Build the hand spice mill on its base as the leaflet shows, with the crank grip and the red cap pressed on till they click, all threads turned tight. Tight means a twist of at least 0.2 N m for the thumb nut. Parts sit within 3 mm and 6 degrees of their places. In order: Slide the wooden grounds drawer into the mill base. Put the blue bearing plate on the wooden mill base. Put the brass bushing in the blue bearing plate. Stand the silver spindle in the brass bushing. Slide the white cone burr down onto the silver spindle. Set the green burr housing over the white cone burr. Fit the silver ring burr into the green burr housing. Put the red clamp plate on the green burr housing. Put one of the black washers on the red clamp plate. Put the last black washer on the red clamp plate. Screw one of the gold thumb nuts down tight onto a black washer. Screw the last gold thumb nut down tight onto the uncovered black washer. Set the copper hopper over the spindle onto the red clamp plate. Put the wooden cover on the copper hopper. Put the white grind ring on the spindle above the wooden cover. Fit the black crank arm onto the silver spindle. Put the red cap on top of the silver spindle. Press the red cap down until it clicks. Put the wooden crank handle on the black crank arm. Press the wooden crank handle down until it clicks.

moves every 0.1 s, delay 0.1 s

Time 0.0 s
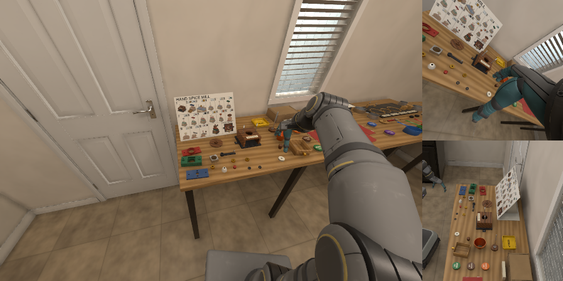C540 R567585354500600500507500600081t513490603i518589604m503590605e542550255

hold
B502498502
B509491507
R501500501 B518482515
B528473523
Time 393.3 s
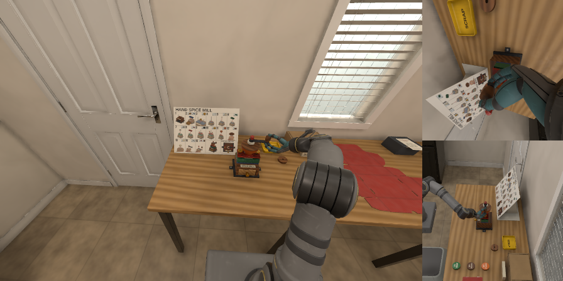C539 R568606387436497577496600500039t513513605i520564606m506564606e550558290

Rt502527493i499488497m499488496
Rt504540484i498480494m499481492
Rt505542481i498478493m499479491
Rt505542481i498477493m499478491
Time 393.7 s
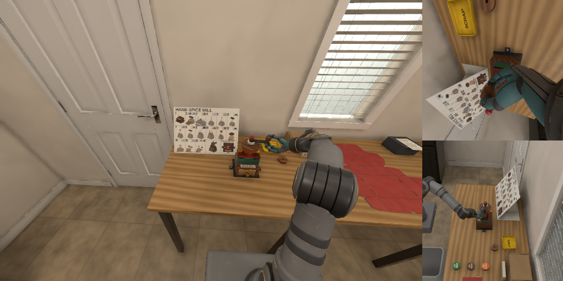C539 R568606387436497577496600500034t513516604i520563605m505563605e550558290

hold
Rm500478491
hold
hold
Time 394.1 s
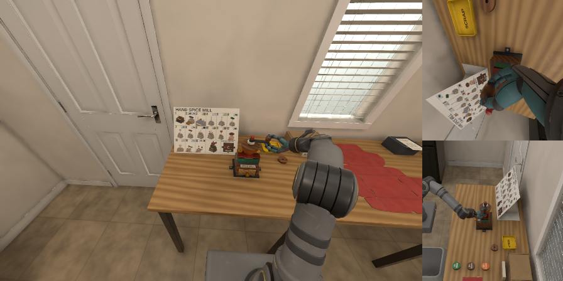C539 R568606387436497577496600500034t513516604i520562605m506562605e550558290

Ri497477493
hold
hold
hold
hold
hold
hold
hold
hold
hold
Rt505542480
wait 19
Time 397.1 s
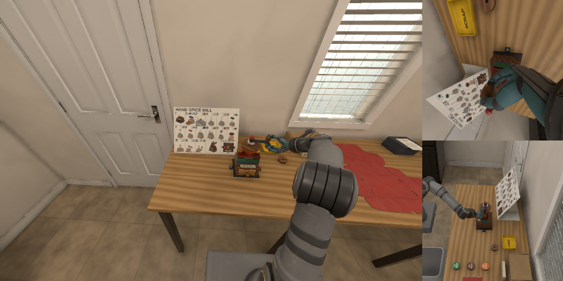C539 R568606387436497577496600500033t513516604i520562605m507562605e550558290

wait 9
R501499502500497500500m498478491
R501499504500495500500
R501500504
hold
hold
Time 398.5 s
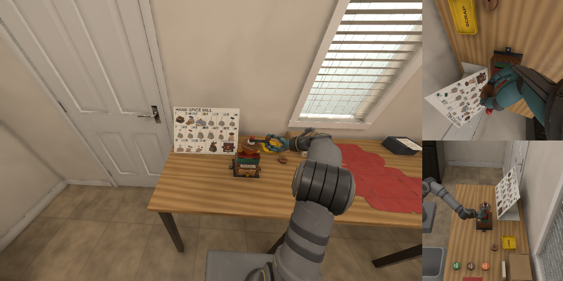C539 R568606387433497574496600500033t513516604i520562605m507562605e550560292

hold
hold
hold
hold
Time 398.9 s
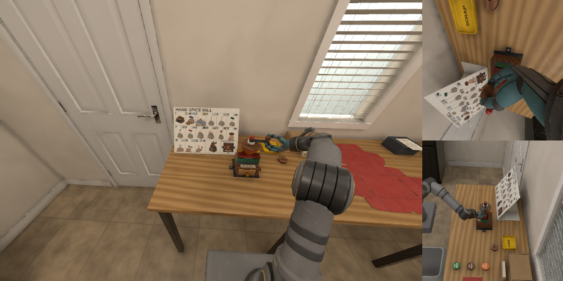C539 R568606387432497574496600500033t513516604i520562605m506562605e551560292

hold
Rt504535487i498482495m498482494
Rt501514497i499493499m499493498
Rt500499500i500501500m501500500
Rt500499500i500501500m501501500
Rt500499500i500502500m501502500
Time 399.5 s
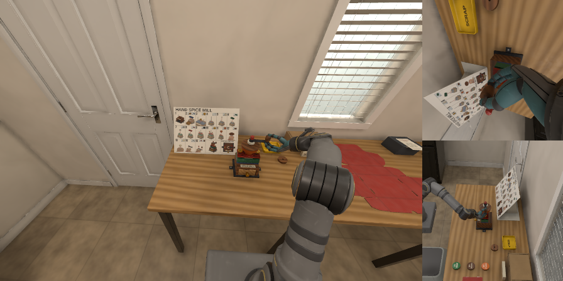C539 R568606387433497574496600500036t513515604i520563605m506563605e551560292

Rt500499500i500502500m500502500
Rt500496499i500505500m500505500
Rt500490499i500510500m499510500
Rt500491500i500509500m499510500
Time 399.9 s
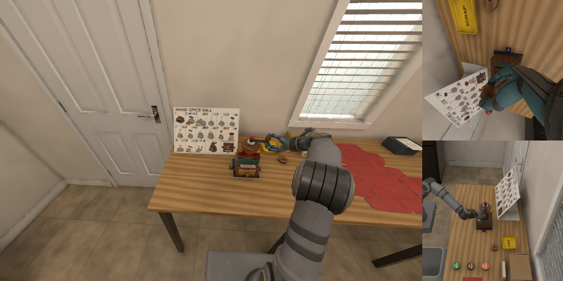C539 R568606387433497574496600500042t513512604i520566605m507566605e551560292

Rt500495500i500505500m499505500
Ri500501500m499500500
Ri500499500
Rm500499500
Rt499500500
R501500500
R505500495
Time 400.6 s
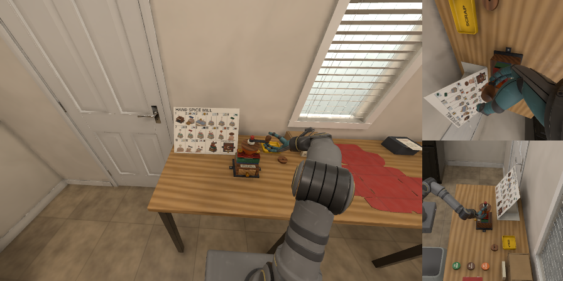C539 R568606387433497574496600500057t513505604i520574605m505574605e551560292

R510499489
R513494478
R513487468
R509478459
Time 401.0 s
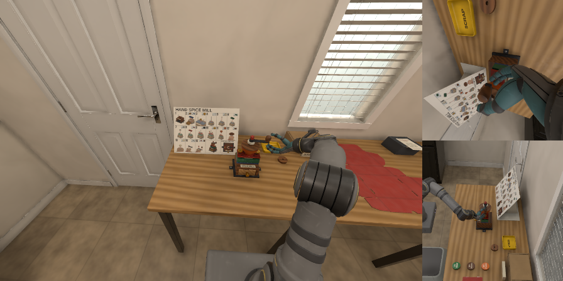C539 R570606384433497574496600500057t512504604i520574605m505574605e551559291

R505471453
R502469453500499500500
R500469457
R500475465
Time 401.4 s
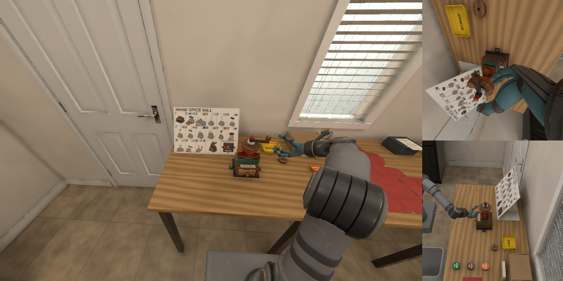C539 R572598370433497574496600500057t512504604i520574605m505574605e549554281

R500481473
R500488483
R500493491
hold
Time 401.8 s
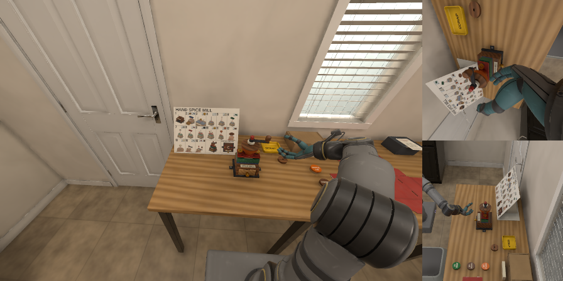C539 R572592362432497573496600500057t512504604i520574605m505574605e547551273

hold
hold
hold
hold
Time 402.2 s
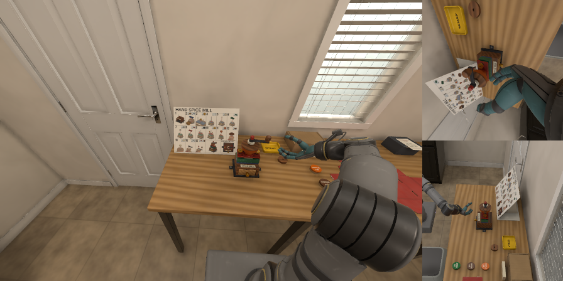C539 R572591361432497573496600500057t512504604i520574605m505574605e547551272

hold
hold
hold
hold
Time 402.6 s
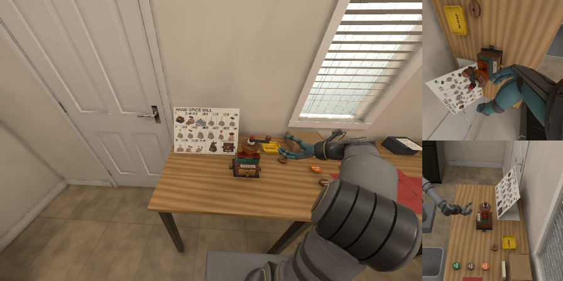C539 R572591361432497573496600500057t512504604i520574605m505574605e547551272

done
